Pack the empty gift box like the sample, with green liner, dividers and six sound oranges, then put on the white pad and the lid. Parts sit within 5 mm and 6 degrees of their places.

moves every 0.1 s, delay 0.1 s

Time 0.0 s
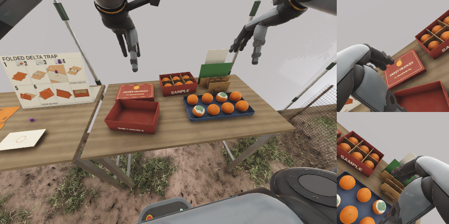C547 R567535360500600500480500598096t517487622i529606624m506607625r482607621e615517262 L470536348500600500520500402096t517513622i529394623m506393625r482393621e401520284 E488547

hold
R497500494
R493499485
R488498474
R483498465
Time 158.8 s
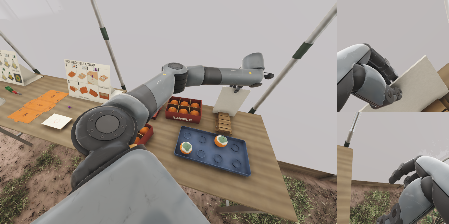C548 R626540265500600500574500567043t517506624i527586625m506544575r487540567e598517161 L601601389498600497462497408003t517465623i524444625m506447624r487445621e504552342 E548548

Lt500497499i500502499m500501499r500506500
Lt501490496i500505497m500503498
Lt502483493i499508495m500505497
L500495500t502482493i499509496m500505497r500504498
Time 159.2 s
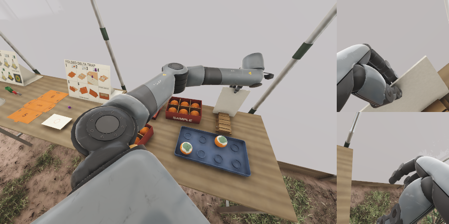C548 R626540265500600500574500567043t517506624i527586625m506544575r487540567e598517161 L601601389498600497462497408000t517464623i524447624m506448624r487451621e504552342 E548548

L500486499i499509496m500506497
L500479499
L499476499
L499471500m500505498e501484501
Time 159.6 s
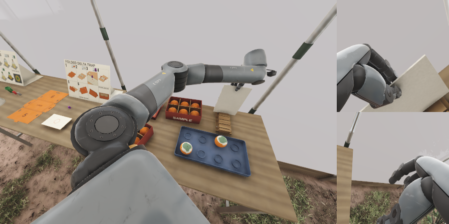C548 R626540265500600500574500567043t517506624i527586625m506544575r487540567e598517161 L601596389498600497462497408000t517463623i524447624m506449624r487451621e504550342 E548548

L500465500
L500461500
L500458500
L500462499
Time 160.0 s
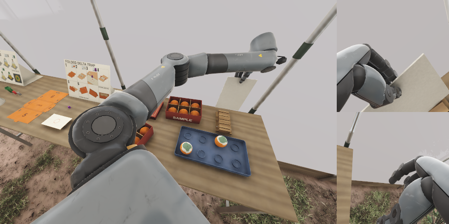C548 R626540265500600500574500567043t517506624i527586625m506544575r487540567e598517161 L601581389498600497462497408000t517462623i524447624m506449624r487452621e504543342 E548548

L500471499
L500483500
L500493500
L500498500
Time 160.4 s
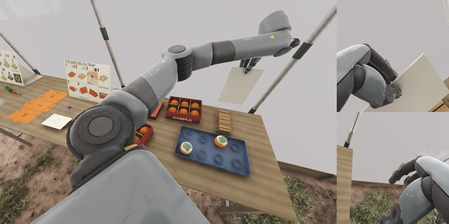C548 R626540265500600500574500567043t517506624i527586625m506544575r487540567e598517161 L601568389498600497462497407000t517462623i524447624m506449624r487452621e506537341 E548548

hold
hold
B500500502
B500500508
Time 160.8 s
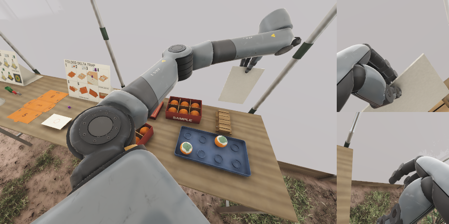C548 R626540265500600500574500567043t517506624i527586625m506544575r487540567e598517161 L601568389498600497462497407000t517462623i524447624m506449624r487452621e506537341 E548548

B500500518
B500500529
L497500503 B500500538
R498500503 L497500503500500499500 B500500545
